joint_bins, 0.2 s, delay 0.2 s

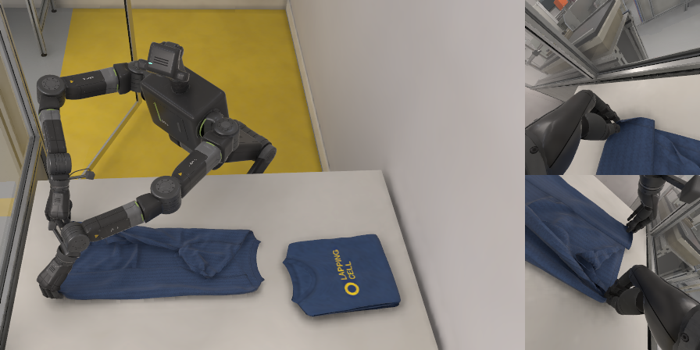R joints 110 23 -105 85 84 -50 28, 599 -15 827, -6 -4 -100, 78 62 -7, 0, tips 15 47 123, 23 52 126, 6 48 125, -13 47 122, -28 49 109. L joints 100 11 -90 30 78 -54 19, 789 169 839, 0 1 -100, -100 6 0, 0, tips 14 -39 126, 21 -54 127, 1 -53 127, -13 -47 122, -28 -49 109. Torso joints 168. Base. Camera 1119 1140 2465, -53 -37 -76, -64 76 8

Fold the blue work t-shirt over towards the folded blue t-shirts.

129 128 128 129 127 126 133 55 126 106 133 128 143 130 128 140 129 128 138 128 129 137 128 128 128 128 128 128 128 128 0 128 128 128 128 128 128 128 128 128 128 128 128 128 128 128 128 128 128 128
